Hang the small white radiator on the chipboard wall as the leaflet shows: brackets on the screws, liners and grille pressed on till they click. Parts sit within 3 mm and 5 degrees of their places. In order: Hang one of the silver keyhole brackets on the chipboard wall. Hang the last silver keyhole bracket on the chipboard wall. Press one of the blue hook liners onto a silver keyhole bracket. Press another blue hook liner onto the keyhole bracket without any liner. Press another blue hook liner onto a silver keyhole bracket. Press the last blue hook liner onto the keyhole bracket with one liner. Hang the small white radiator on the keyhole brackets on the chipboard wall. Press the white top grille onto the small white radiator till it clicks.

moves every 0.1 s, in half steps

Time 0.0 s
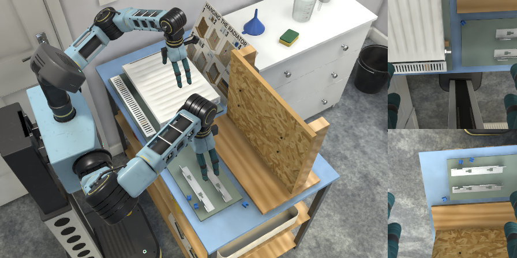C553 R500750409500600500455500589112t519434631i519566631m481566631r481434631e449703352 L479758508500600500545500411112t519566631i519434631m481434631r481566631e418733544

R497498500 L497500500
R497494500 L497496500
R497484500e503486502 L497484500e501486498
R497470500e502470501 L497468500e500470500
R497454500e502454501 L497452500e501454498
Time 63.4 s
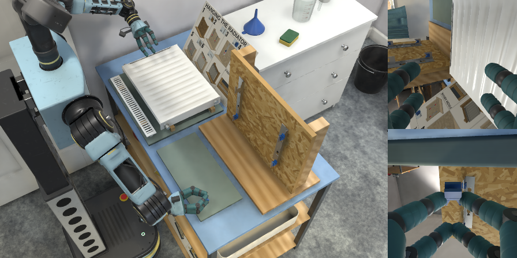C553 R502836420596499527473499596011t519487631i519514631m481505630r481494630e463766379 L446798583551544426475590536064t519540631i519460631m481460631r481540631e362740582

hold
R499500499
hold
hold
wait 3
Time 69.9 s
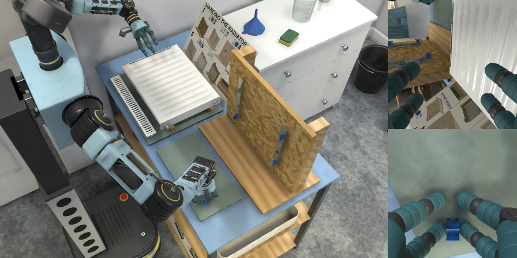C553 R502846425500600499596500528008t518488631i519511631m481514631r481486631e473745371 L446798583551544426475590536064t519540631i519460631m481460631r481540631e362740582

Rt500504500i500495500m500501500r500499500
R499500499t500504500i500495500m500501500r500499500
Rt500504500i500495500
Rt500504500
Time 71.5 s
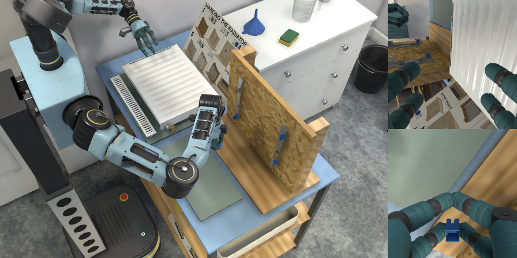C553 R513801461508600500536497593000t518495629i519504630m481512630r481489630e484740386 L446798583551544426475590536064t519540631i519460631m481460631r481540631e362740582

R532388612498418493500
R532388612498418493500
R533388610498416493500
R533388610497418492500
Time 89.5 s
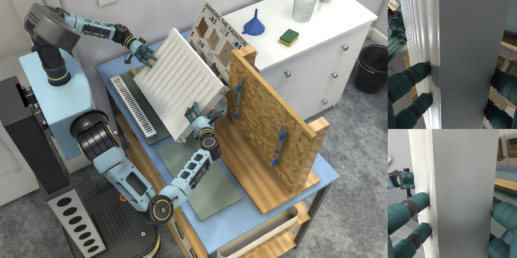C553 R498805499480519596574568502041t519471629i519529630m481527630r481470630e462788385 L451808572576522439534568565045t519531629i519470631m481471631r481531631e348757580

R515462484516508452500e489500488 L517462493532494461500
R518466483516508452500e485504492 L521464492532492461500
R520466483517510454500e484508497 L524466492532492461500
R522470482516510455500e483512501 L525470490530492460500
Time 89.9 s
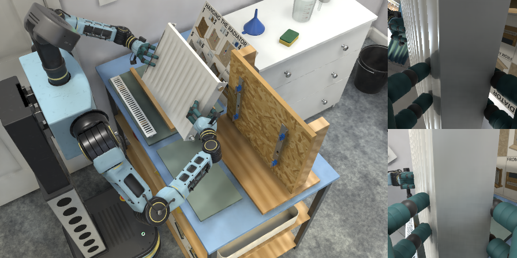C553 R501799498483509598588547510041t519471629i519528630m481526630r481469630e459790385 L455804571580512441548547574045t519531629i519470631m481471631r481531631e348758580

R524472482517512457500e483514504 L529470491530490460500
R524474482517512457500e485514508 L529472491528490460500
R526474483519512455500i501464485m501469488r501540483e485514511 L531470490528490460500
R526472483519512455500e487514515 L531470490528490460500e518522495
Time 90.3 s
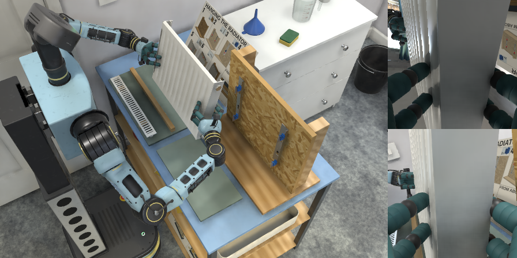C553 R505795495484499599596522516041t519471629i519528630m481526630r481469630e457793388 L461800570581500441557524579045t519531629i519470631m481471631r481531631e351763579

R526472483520512456500e488514519 L531468490528488460500e521524495
R522476485515514465500e489512515 L525472493522488466500e518520495
R514484491509514478500e489508506 L515478495
R505490494e491506498
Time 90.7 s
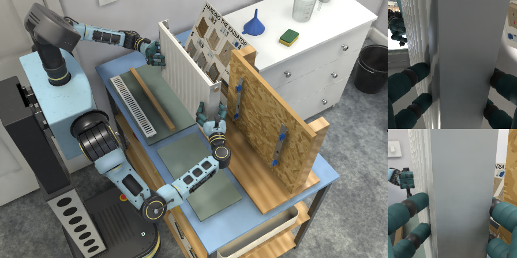C553 R509792494483492598598503517041t519470629i519528630m481526630r481469630e457795392 L465797568581492441559505580045t519531629i519470631m481470631r481531631e355767578

Re490504493
L497488500501490499500
hold
hold
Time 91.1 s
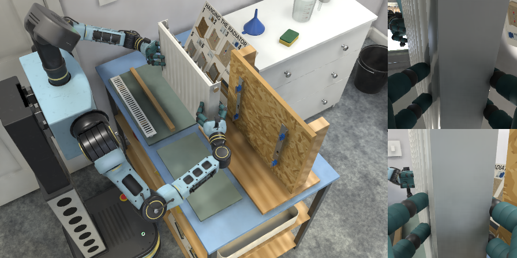C553 R509792494483492598598503517041t519470629i519527630m481525630r481469630e457795392 L465797569580492441559504580045t519531629i519470631m481470631r481531631e355767578

R498494496
B500497500
B500490500
L497490497 B500479500
B500467501
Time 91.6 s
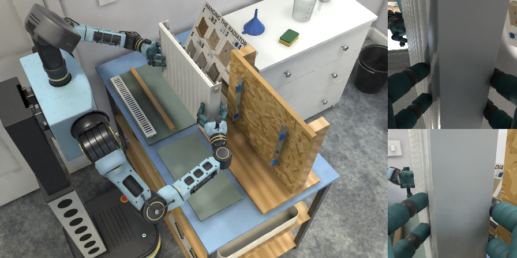C553 R510792492483493598598502517041t519470629i519527630m481525630r481469630e459795389 L466798566580492441559504580045t519531629i519470631m481470631r481531631e357767574

B500456501
B500446501
B500439501
Rt500524494i501465485m501470488r501540482 B500434501
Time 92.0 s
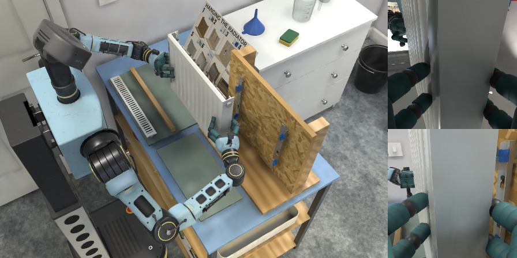C553 R521792473483492598598503517041t519470629i519527630m481525630r481469630e469795371 L477797548581492441559504580045t519531629i519470631m481470631r481531631e367767556

B500431501
B500430501
B500431502
B500434501
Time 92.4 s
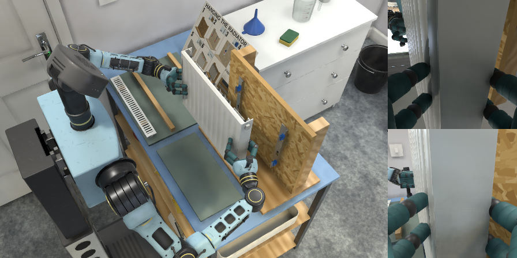C553 R535792449483492598598503518041t518470630i519527630m481525630r481469630e484795347 L491797523581492441559504581045t519531629i519470631m481470631r481531631e381767532

B500439501
B500447501
B500456501
B500466501
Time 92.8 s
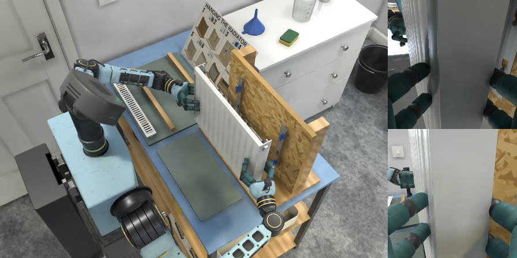C553 R547792429482492598598503518041t518470630i519527630m481525630r481469630e495795328 L502797504581493442559504581045t519531629i519470631m481470631r481531631e392767513

B500477501
B500489500
hold
hold
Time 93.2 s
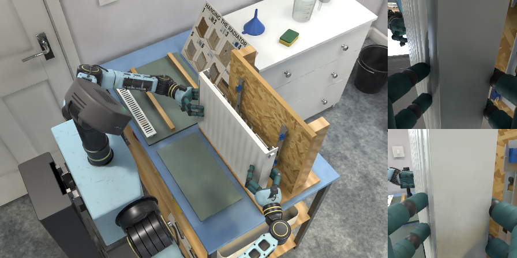C553 R550792424482492598598503518041t518470630i519527630m481525630r481469630e498795323 L505797499581492442559504581045t519531629i519470631m481470631r481531631e395767507

hold
hold
hold
R519492503501506499500 L519490503501494499500
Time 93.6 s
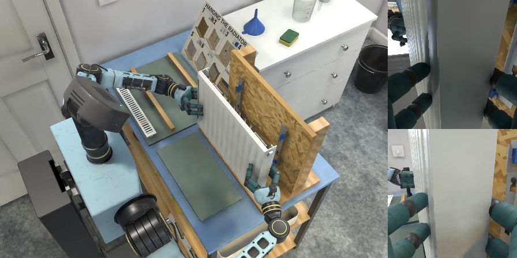C553 R549792425482492598598503518041t518470630i519527630m481525630r481469630e498795323 L505797500581492442559504581045t519531629i519470631m481470631r481531631e395767508

R540490515500512497500 L540490518503490497500
R561490528500516497500t500525492m500468485r500540484 L559492530503488497500
R568494532498518496500 L567494534503486497500
R561494528 L561492528
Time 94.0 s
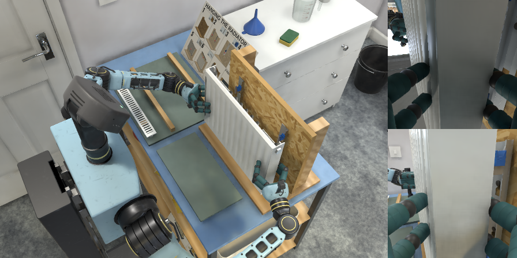C553 R558792429482491598598502519040t518469630i519526630m481524629r481468630e504794331 L513797504580492441559503581044t519530629i519469631m481470631r481530630e404771507

R549492520 L549490523
R537492515 L538488518
R530492514 L529490516
R528492514 L526490516
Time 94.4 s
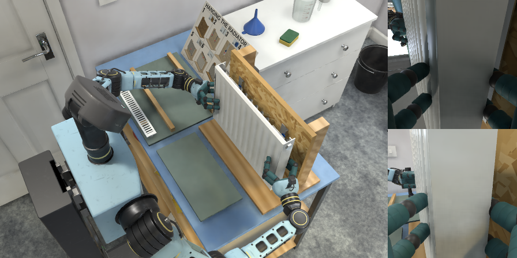C553 R566792433481491598598501519040t518470629i519526630m481524629r481468630e510791338 L521797507580491441559502580044t519530629i519469631m481470631r481530630e413772505

R528492514 L525492514
R519492509 L517492511
hold
hold
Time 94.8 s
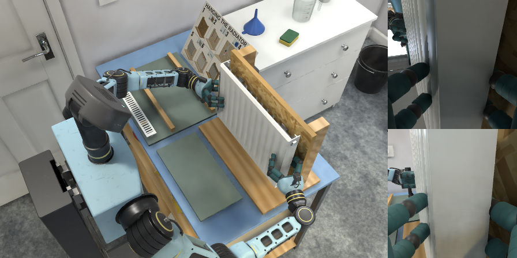C553 R570792435481492598598501519040t518470629i519526630m481524629r481468630e512789342 L525797510580492441559502580044t519530629i519469631m481470631r481530630e419772504

hold
R497494500 L496492502
R499500504501516499500 L497498506
R500504506 L499502507501488499500
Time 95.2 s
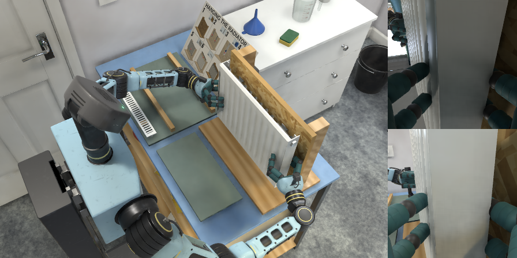C553 R569792435481491598598501519040t518470629i519526630m481524629r481468630e512789342 L525797510580492441559502581045t519530629i519469631m481470631r481530630e419772504

R500506503 L499506504
R499508499 L497506500
R498510496 L497508497
R498510496 L497510497
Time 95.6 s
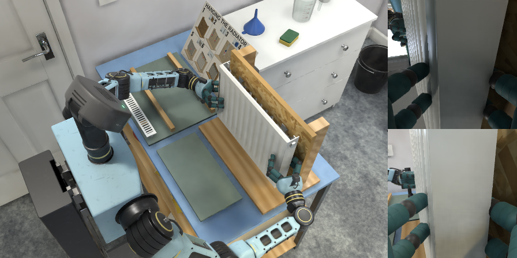C553 R569795436482491598598500519040t518470629i519526630m481524629r481468630e512789344 L525800511580491441559501580044t519530629i519469631m481470631r481530630e421773503

R500510497 L497510497
R499512499 L497510500
R499510499 L497510500
R499506499
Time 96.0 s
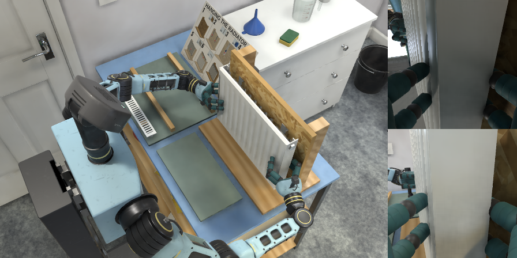C553 R569798436481491598598500519040t518470629i519526630m481524629r481468630e512789345 L525803511580491441559501581044t519530629i519469631m481470631r481530630e423774502

hold
hold
hold
R498494496497518503500 L497492497
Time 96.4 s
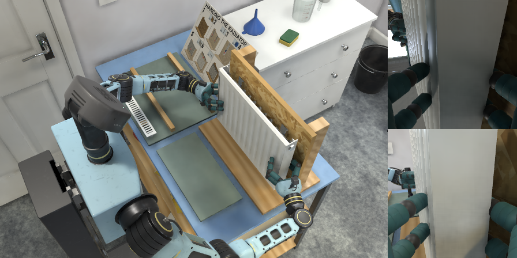C553 R569799436481491598598500519040t518470629i519526630m481524629r481468630e512789345 L525804511580491441559501581044t519530629i519469631m481470631r481530630e424775502

R498498493497520503500t500519495i500474490m500476491r500531490 L498496496499488501500t500483496i500532488m500531488r500470489
R495498490497522506500t500507499i500491498m500491498r500511498 L497496494497488503500t500494499i500512498m500511498r500489498
R495496490497522506500t500499500i500501500m500501500r500499500 L498494493497490503500t500501500i500499500m500499500r500501500
R494496492t500498500i500503500m500502500r500497500 Lt500503500i500497500m500497500r500503500
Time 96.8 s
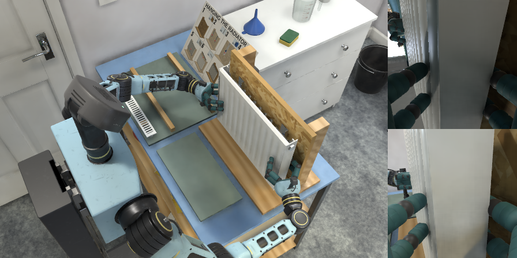C553 R569798436487491599599503513046t518466629i519529630m481528630r481466630e510791343 L525803511581492442558503581049t519532629i519467631m481468631r481532631e423775502

R495498490t500496500i500504500m500502499r500496500 L497494494t500504500i500495500m500496500r500505500
R499502486t500493501i500510500m500509500r500493501 L490500505500494503500t500507501i500493500m500493500r500507500
R505506477499506501500t501493501i500511500m500510500 L484502515t500507501m500493500r500507500
R509506470t501497502m500510501r500498501 L479502526t500506501i500496500m500496500
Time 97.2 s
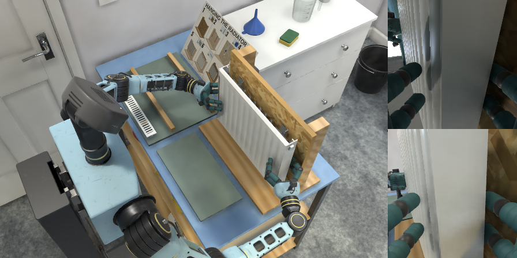C553 R570798433492492599600503509063t518459630i519538630m481537630r481460631e508792341 L524803512583492444556503583063t519540630i519461631m481461631r481539631e421775502

R513504465i500503501m500505501 L474500531t500501501i500499500r500502500
R515502460m500501501 L463500531
R509500451t500501500e504494471 L447500525r500499500
R485498440i500499500m500498500 L422498508t500499500
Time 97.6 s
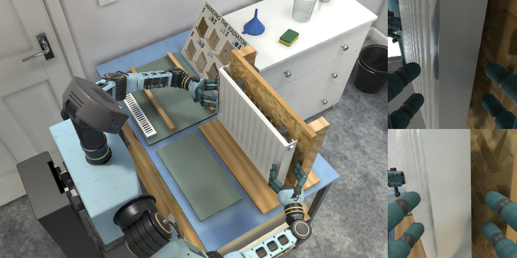C553 R573799426493492599600504508063t519460631i519540631m481540631r481461631e509792338 L517804517583493445555504583063t519540631i519461631m481461631r481540631e419774503

R456496433500502500500t500493500i500506500m500506500r500493500 L401498496503496503500
R442482430501508499500t500491500i500509500m500509500r500491500 L383506515510488507500
R442466430504516498500t500495500i500505500m500505500r500494500 L372512548520478513500t500499500
R456444435506526497500t500492500i500509500m500509500r500491500 L368520582528470520500e389434515
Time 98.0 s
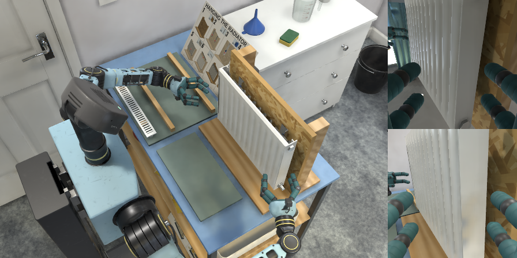C553 R564795414499492600600503501076t519453631i519546631m481546631r481454631e500794324 L498805522588501452548500588063t519539631i519461631m481461631r481540631e399770507

R468428441508534497500i500507500r500493500 L367520598534466523500e400420512
R476416443510540495500 L366514599541468526500
R479410443511542494500 L364504592550474532500i500501500m500501500r500499500
R478410442511544494500 L370490571560490538500
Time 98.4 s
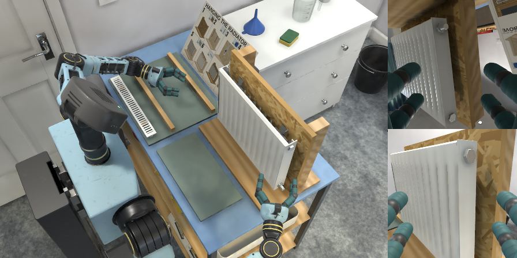C553 R560781405521487597598501478089t519448632i519553631m481552632r481448631e486794311 L475808539593525472532484593062t519539631i519461631m481461631r481539631e382754508

R478410442511544494500e430486447 L384482543566506544500t500499500i500502500m500502500r500498500
R480412441511544494500 L416480499566528547500i500501500m500501500r500499500
R482416446510542495500 L446488461562548548500
R488440462508530497500 L465504425552566547500
